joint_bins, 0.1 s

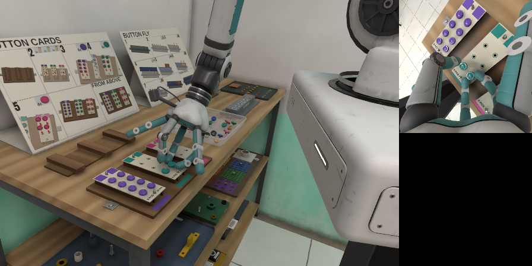R joints 50 43 124 55 41 19, 389 -181 49, 29 50 -82, -41 -71 -57, 39, tips 0 -28 147, 113 -37 129, 17 22 146, -17 22 146, -108 -35 134. Torso joints 780. Base. Camera 264 410 393, 9 -91 -41, -99 -13 8

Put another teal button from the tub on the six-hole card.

128 127 128 128 128 128 81 128 128 128 128 128 128 128 128 128 128 128 128 128 128 128 128 128 128 128
